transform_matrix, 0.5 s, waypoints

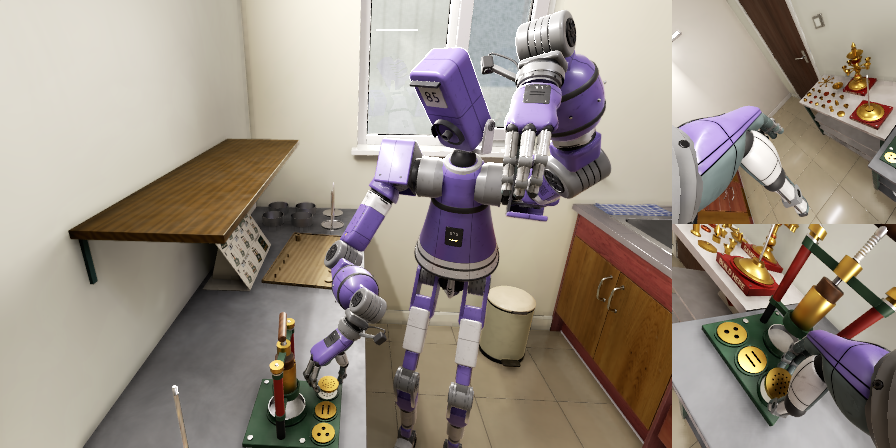R 533 -213 42, 1 -2 -100, 67 -74 2, 44, tips 15 15 124, 24 74 125, 6 74 125, -10 43 55. L 586 121 620, 0 0 -100, -100 0 0, 96, tips 15 12 123, 21 -106 124, 4 -106 125, -13 -107 122. Base. Camera 1231 105 783, -85 -36 -38, -39 92 0
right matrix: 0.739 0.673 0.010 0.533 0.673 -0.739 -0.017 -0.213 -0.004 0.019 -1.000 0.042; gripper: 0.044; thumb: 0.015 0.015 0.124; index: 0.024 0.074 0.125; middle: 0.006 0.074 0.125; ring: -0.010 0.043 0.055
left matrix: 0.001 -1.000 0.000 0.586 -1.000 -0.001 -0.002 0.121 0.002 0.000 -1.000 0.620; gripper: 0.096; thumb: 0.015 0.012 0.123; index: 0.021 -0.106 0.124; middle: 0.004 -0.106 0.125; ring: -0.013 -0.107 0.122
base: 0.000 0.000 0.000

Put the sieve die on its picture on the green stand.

right matrix: 0.741 0.672 0.014 0.533 0.672 -0.740 -0.013 -0.215 0.001 0.019 -1.000 0.035; gripper: 0.030; thumb: 0.017 0.027 0.123; index: 0.023 0.068 0.124; middle: 0.006 0.068 0.124
left matrix: 0.000 -1.000 0.000 0.586 -1.000 0.000 -0.001 0.121 0.001 0.000 -1.000 0.620
base: 0.001 0.000 0.000
